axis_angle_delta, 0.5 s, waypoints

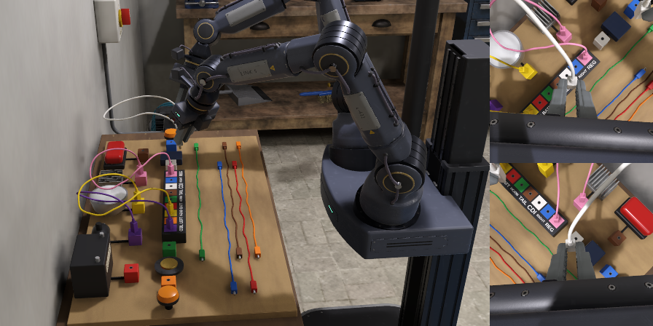R 556 -155 193, 36 33 -87, 76 -65 7, 12. L 555 2 194, 35 -33 -87, -76 -64 -6, 12. Camera 539 1444 913, -9 -87 -48, -100 10 0

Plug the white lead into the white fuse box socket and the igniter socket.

right position: 2.5 0.5 -9.1; rotation: 0.84 -0.39 -0.36 12.4; gripper: 0.0
left position: 2.6 -0.6 -9.2; rotation: -0.85 -0.39 0.36 12.2; gripper: 0.0
